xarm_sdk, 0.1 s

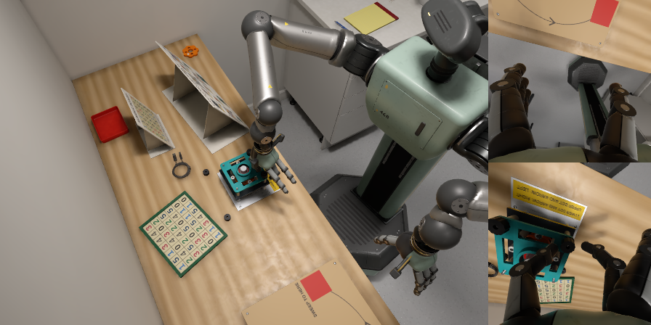R 490 -207 125, -1 5 -100, -24 97 5, 37, tips 0 -28 145, 23 103 128, 0 26 147, -23 103 128. L 439 282 278, 0 0 -100, 0 -100 0, 126, tips 0 76 145, 23 -74 147, 0 -74 147, -23 -74 147. Base. Camera 888 263 1222, -29 -43 -86, -80 61 -4
right.set_servo_cartesian([490.2, -206.7, 125.5, 176.9, 0.1, -165.9])
right.set_gripper_position(248)
right.move_thumb(0.0, -28.1, 145.1)
right.move_index(23.0, 103.1, 128.5)
right.move_middle(0.0, 26.4, 147.0)
right.move_ring(-23.0, 103.1, 128.5)
left.set_servo_cartesian([439.1, 282.0, 277.7, 179.8, 0.0, 0.0])
left.set_gripper_position(850)
left.move_thumb(0.0, 75.7, 144.9)
left.move_index(23.0, -74.1, 146.5)
left.move_middle(0.0, -74.1, 146.5)
left.move_ring(-23.0, -74.1, 146.5)
base.move(0.0, 0.0, 0.0)

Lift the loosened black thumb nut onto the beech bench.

right.set_servo_cartesian([491.4, -206.8, 125.8, 176.9, 0.1, -193.9])
right.move_thumb(0.0, -28.0, 145.2)
right.move_index(23.0, 103.4, 128.3)
right.move_middle(0.0, 26.0, 147.1)
right.move_ring(-23.0, 103.4, 128.3)
left.set_servo_cartesian([439.5, 281.6, 277.6, 179.8, 0.0, 0.0])
